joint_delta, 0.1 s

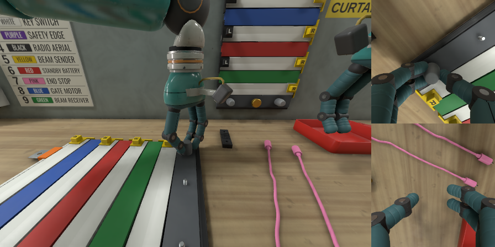R joints 74 80 -55 126 -86 91 -118, 372 -257 965, 0 0 -100, 100 3 0, 40, tips 0 -30 146, 12 28 147, -12 28 147. L joints 93 33 -76 92 -94 85 -142, 444 -2 899, -1 -1 -100, -76 66 0, 14, tips 0 16 145, 12 -15 146, -12 -15 146. Torso joints 470. Base. Head 0 24. Camera 200 0 1056, 91 0 -41, 0 -100 0

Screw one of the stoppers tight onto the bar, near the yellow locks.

R500500500499500500499501t500500500i500500500m500500500 L503499494496503496288486t500494498i500504498m500504499 B500500500 E499500
